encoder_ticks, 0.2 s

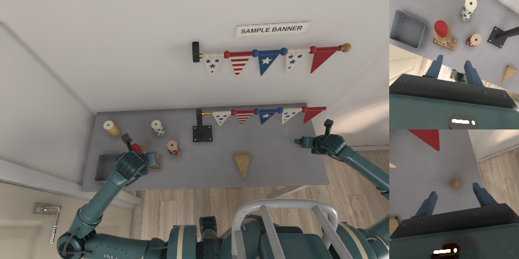R joints 56 68 -60 117 -121 79 53, 474 -323 80, 41 -6 -91, -12 -99 1, 85. L joints 50 82 -20 130 -92 105 53, 365 363 243, 35 7 -94, 19 -98 0, 52. Torso joints 403. Base. Camera 136 146 990, 42 4 -91, -2 -100 -5
2690,2824,1362,3380,671,2951,2653,85,2613,2979,1824,3523,1000,3239,2650,52,403,0,0,2048

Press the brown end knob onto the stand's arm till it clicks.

2696,2804,1337,3345,674,2951,2673,85,2611,2981,1824,3524,1000,3236,2650,52,403,0,0,2048
